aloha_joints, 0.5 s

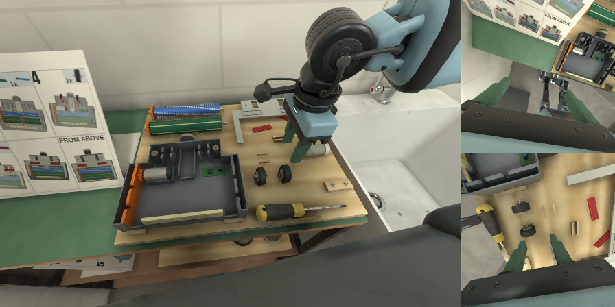R joints 151 47 -115 123 -72 78 -15, 421 -202 104, 0 1 -100, 100 -9 0, 47. L joints 162 58 -89 115 128 -113 65, 358 278 311, 0 0 -100, 0 -100 0, 110. Torso joints 376. Base. Head -12 52. Camera 199 -16 411, 60 -13 -79, -21 -98 0
[2.821, 1.012, -1.550, 2.001, 2.236, -1.965, 1.131, 1.00, 2.632, 0.819, -2.004, 2.140, -1.263, 1.361, -0.269, 0.42, 0.376, 0.000, 0.000, 0.000, -0.210, 0.906]

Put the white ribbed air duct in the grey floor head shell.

[2.821, 1.013, -1.550, 2.001, 2.235, -1.966, 1.130, 1.00, 2.564, 1.033, -1.992, 2.043, -1.356, 1.467, -0.531, 0.42, 0.377, 0.000, 0.000, 0.000, -0.210, 0.907]
